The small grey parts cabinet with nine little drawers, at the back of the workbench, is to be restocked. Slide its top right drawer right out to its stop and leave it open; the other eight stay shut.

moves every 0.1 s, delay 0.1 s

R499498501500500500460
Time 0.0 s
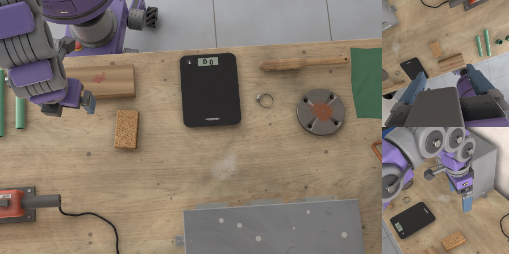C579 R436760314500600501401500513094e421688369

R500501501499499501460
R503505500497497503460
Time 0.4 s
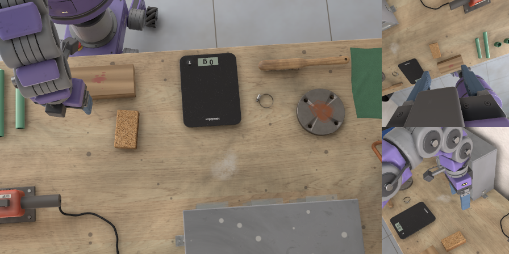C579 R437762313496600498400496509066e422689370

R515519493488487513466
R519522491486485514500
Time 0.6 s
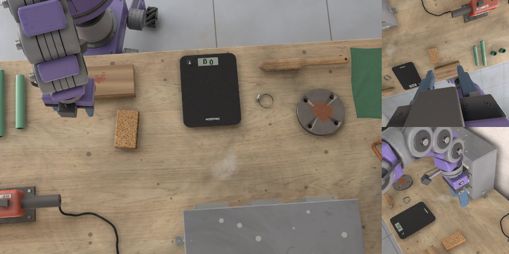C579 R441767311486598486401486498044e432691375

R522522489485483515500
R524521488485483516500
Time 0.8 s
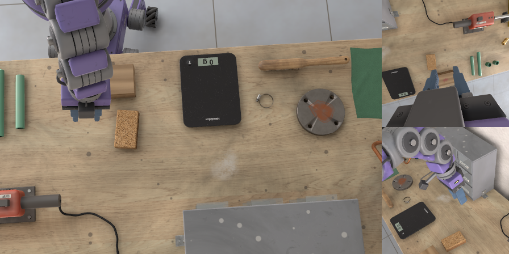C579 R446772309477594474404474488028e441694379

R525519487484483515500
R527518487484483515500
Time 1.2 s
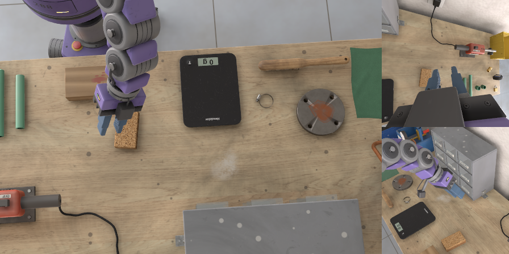C579 R456780303468580450416451476028e455703385

R532515488485483515500
R534514488485482515500
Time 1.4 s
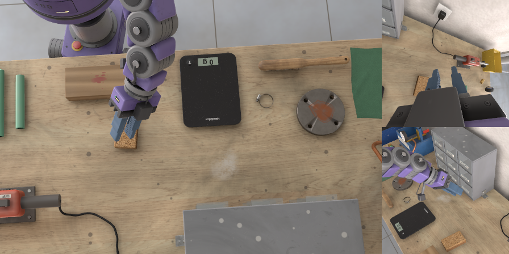C579 R463783300466570437427438472028e464711390

R535514488485482516500e525546514
R537514488485483515500e520545508
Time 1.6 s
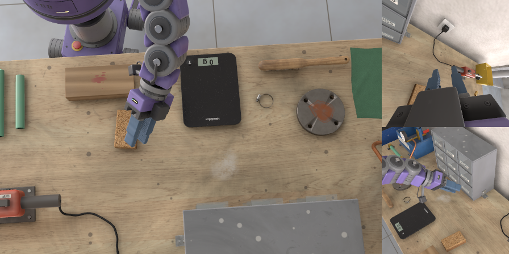C579 R471787297467558425439427470028e470721394

R539513488485483515500e516546503
R541513488485482515500e512545498
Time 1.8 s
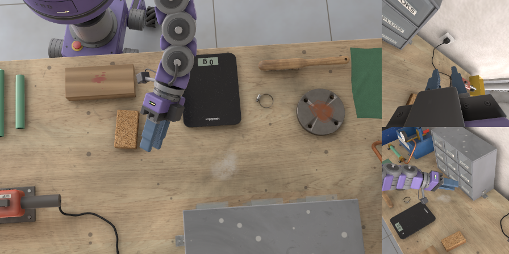C579 R482791293472542413455415473028e476735396

R542513487485482515500e509542491
R544511487484482515500e507541485
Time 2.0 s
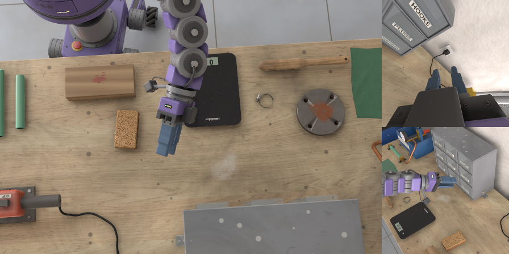C579 R491794290480529406469408478028e479744395

R541511486485484515500e504539478
R537510484487485513500e500535473
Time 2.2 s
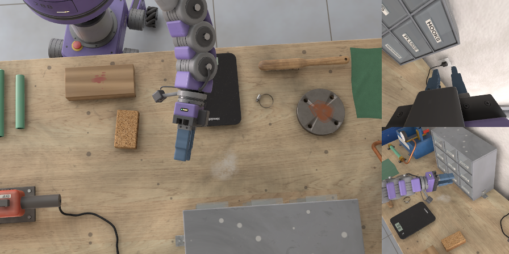C579 R498796288487519403479404484028e479748393

R530505483489487511500e497528473
R522501484490489509500e495523475
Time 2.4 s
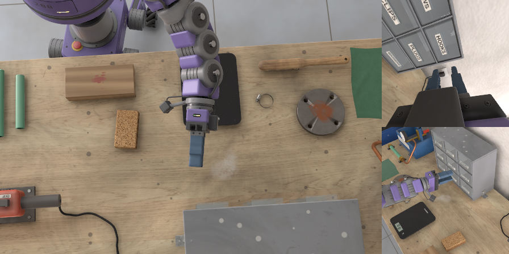C579 R506799284496510401490401490028e479756388

R514499486492491506500e495517478
R507497490495494504500e496511483
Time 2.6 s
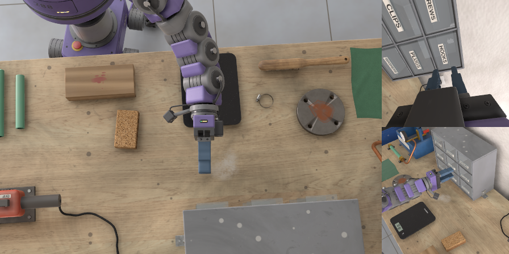C579 R511799280503503400497400496028e479760383

R502497495497497502500e498506490
R500497499
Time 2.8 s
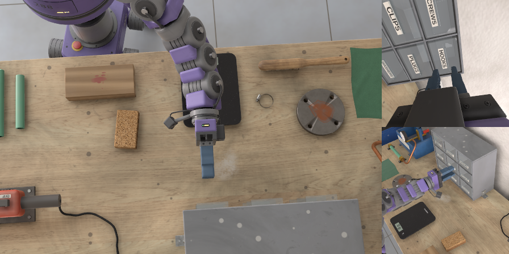C579 R512799278507500400500400500028e478762379

hold
hold
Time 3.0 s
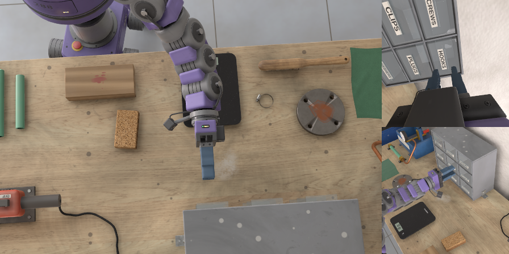C579 R512799278507500400500400500028e478762379

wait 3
R498497502
hold
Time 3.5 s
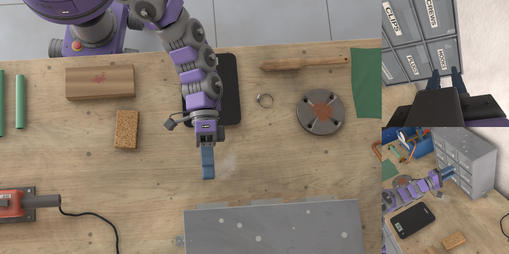C579 R512799278507500400500400500028e478762379

R499497502500500501500
hold
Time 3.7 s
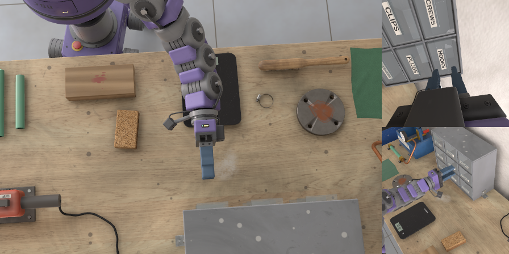C579 R512799278507500400500400500028e478762379

hold
R501497493
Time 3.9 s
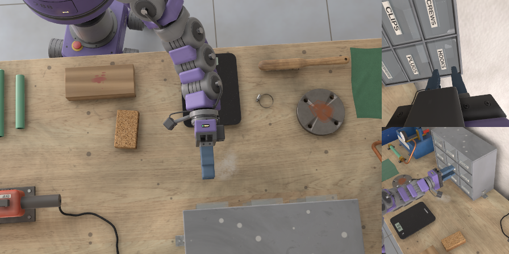C579 R512799278507500400501400500028e478762379

R503496483500500499500e498505478
R504496475e497507472
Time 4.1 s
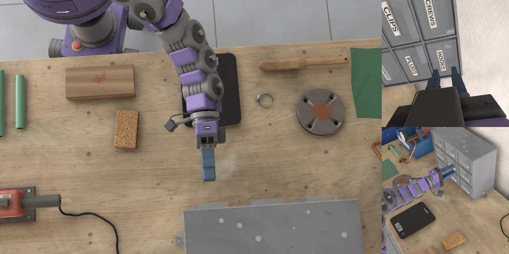C579 R513798276507500400500400500028e478762377

R504495473e495510470
R502496476e495511474
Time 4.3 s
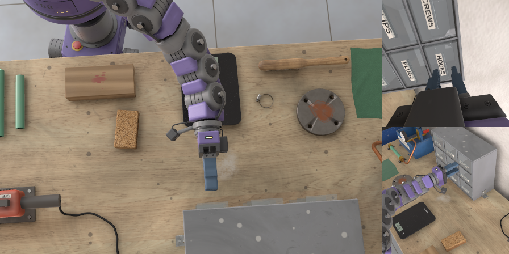C579 R514798270507500400500400500028e477763372

R499496481e496510478
R499496487e496509484
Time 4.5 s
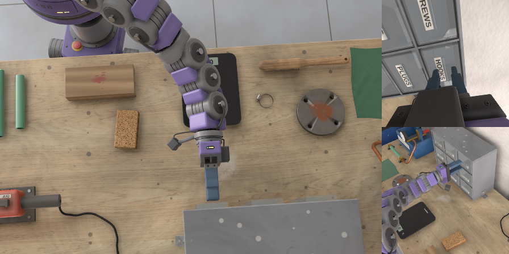C579 R515798264506500400500400500028e476765366

R499497492e498507489
R499498497
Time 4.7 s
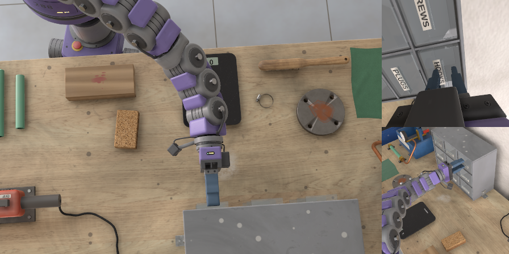C579 R515798261507500400500400500028e475767362

hold
hold
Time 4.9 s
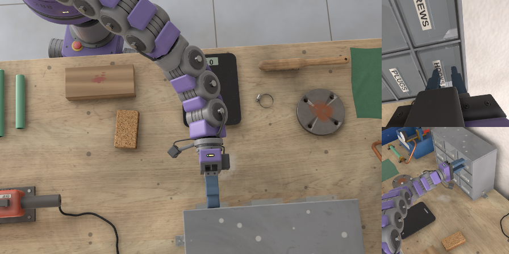C579 R515798261507500400500400500028e475767362

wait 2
R499498502500500500472
hold
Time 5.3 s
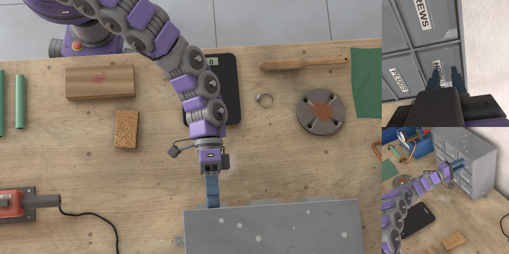C579 R515798261507500400500400500027e475767362

hold
R499498501
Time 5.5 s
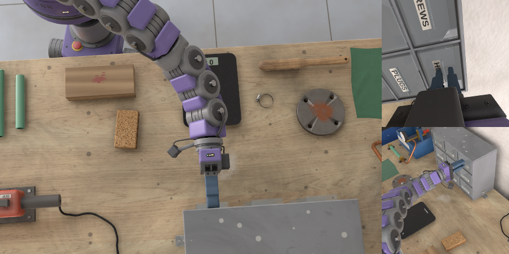C579 R515798261507500400500400500009e475767362

hold
hold
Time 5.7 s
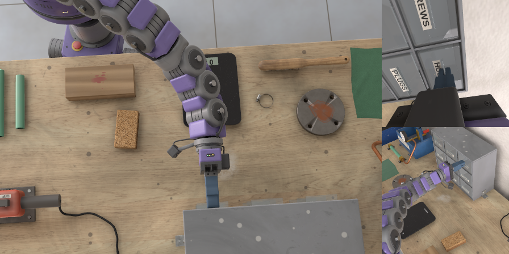C579 R515798261507500400500400500002e475767362

R499497504
R499497509
R499497517
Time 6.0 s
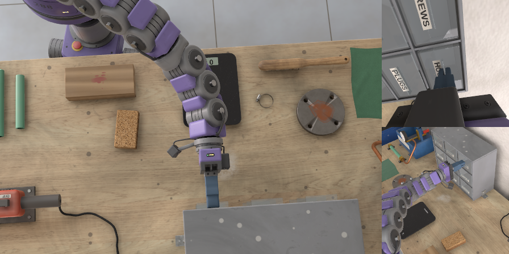C579 R515798261507500400500400500002e475766363

R498498526
R498498531
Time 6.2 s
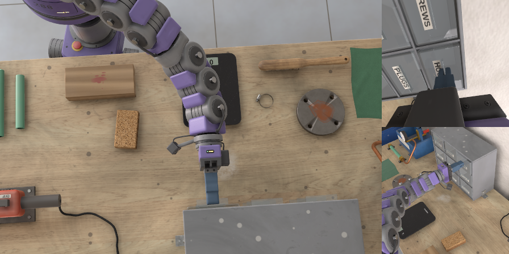C579 R515798264507500400500400500002e475765365

R498498532e511493527
R498498532e516491528
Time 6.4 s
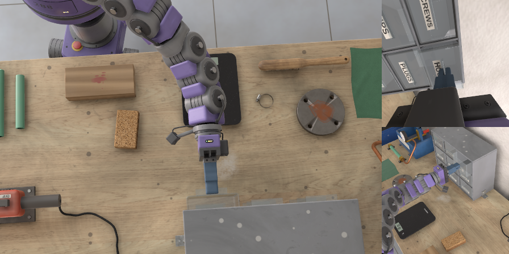C579 R514798271507500400500400500002e477763371

R499498532e517492528
R499498529e516493525
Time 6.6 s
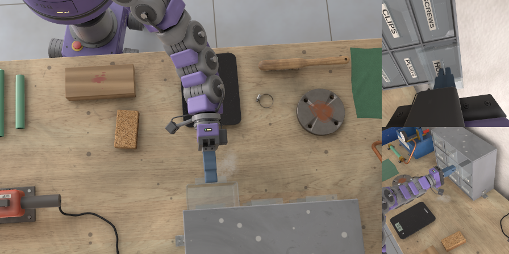C579 R513798279508500400500400500002e481759382

R499498525e514495521
R499498521e510499516
